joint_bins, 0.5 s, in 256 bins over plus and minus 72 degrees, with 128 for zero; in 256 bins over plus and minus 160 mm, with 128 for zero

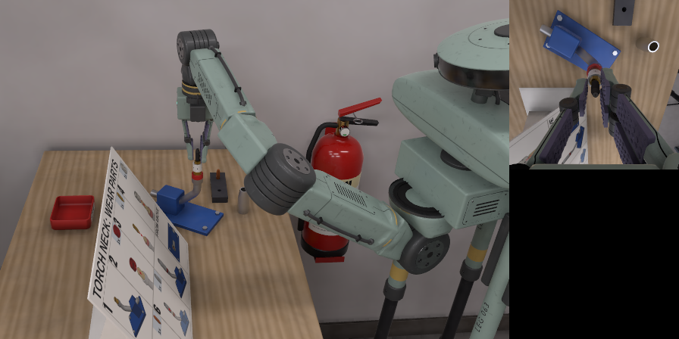R joints -4 121 76 84 -121 -105 -164, 570 -358 195, 0 0 -100, -97 26 0, 15. Torso joints 578. Base. Camera 904 709 863, -35 -77 -54, -93 38 6

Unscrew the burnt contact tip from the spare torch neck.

132 117 117 128 139 118 215 32 128 128 128 128
